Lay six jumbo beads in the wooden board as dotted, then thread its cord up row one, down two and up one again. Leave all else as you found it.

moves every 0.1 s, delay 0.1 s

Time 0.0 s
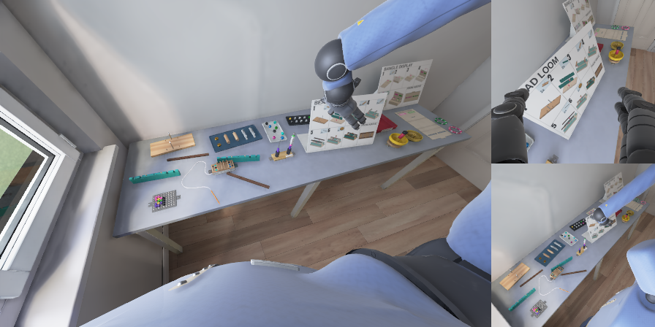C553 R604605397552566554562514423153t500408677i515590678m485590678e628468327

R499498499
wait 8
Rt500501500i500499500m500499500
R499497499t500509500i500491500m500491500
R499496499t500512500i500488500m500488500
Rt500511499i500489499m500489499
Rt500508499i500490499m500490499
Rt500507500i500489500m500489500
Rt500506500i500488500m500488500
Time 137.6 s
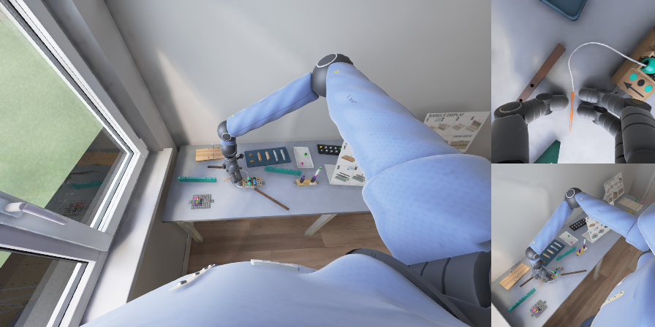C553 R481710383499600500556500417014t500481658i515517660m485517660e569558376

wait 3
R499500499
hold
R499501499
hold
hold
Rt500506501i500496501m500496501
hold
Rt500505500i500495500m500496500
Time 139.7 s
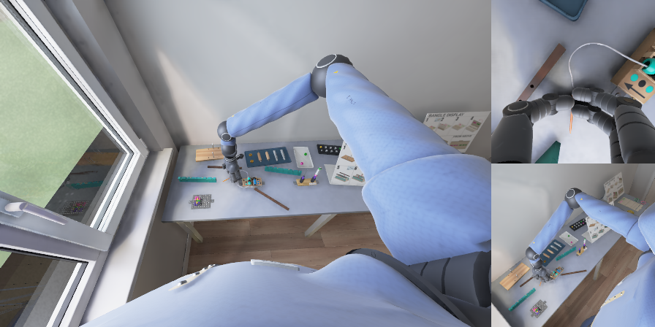C553 R481711383500600500556500417000t500490659i515508660m485508660e568558376

hold
R499494499t500506497i500495498m500495498
R500487499i500494497m500495497
R500479499500499499500t500507496
R501473500500498499500
R505472502500493499500
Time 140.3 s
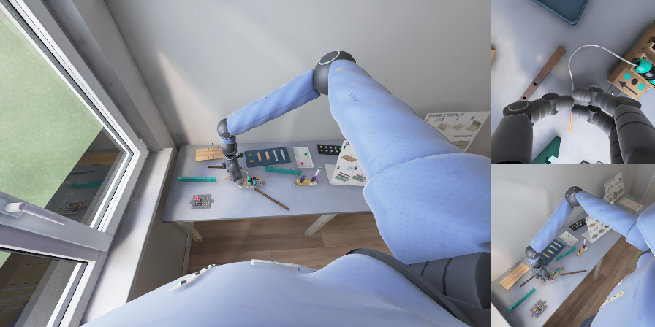C553 R482706382500600500556500417000t500490659i515507661m485508660e569555376

R511475504500487499500
R515482506500484499500
R517490507499483498500
R519495508499482498500e510494499
R519496509499482498500e515503498
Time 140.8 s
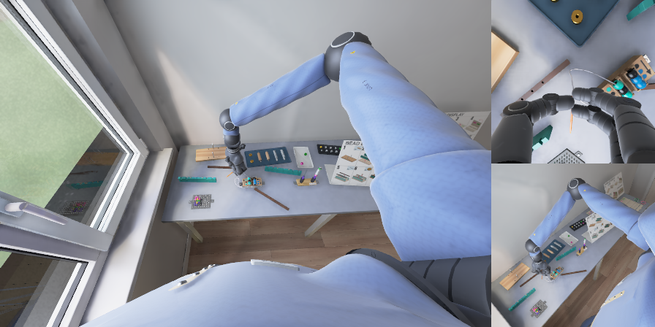C553 R488696385502600500573499432000t500490659i515507661m485508660e574545376

R520498508500483498500e515504498
R521500507500483498500
R520496510500482498500e513500498
R520499508499482498500e516507498
R520500508499482498500e513505498
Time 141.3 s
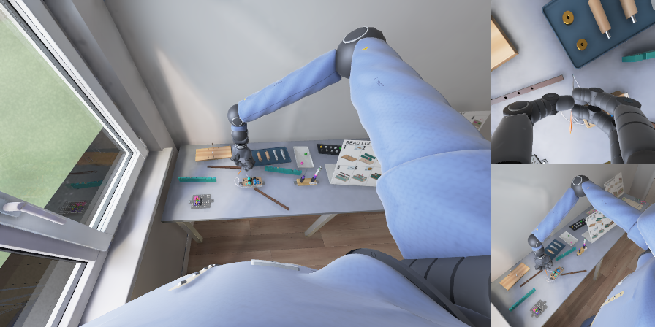C553 R499694391505600501592496460000t500490659i515507661m485508660e581543374

R520499509499482498500e514506498
R520502507499482498500e516511497
R520502508499483498500e514507498
R517510506499484498500e506509498
R513511507500486498500e505513499
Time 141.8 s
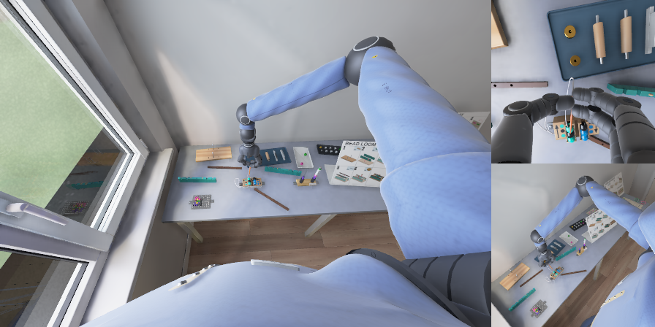C553 R510697395508600500599492492000t500490659i515507661m485508660e589548373

R508516502500492498500
R503510502
R500507499500500500500e503515499
R499502498e507514498
Re503507499
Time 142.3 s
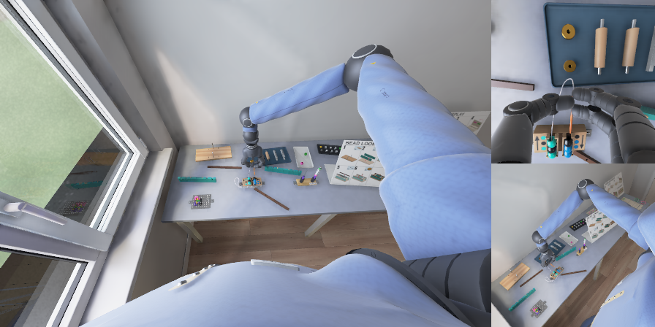C553 R514703397509600500599491505000t500490659i515507661m485508660e591553373

hold
hold
hold
hold
R498499497500499500500
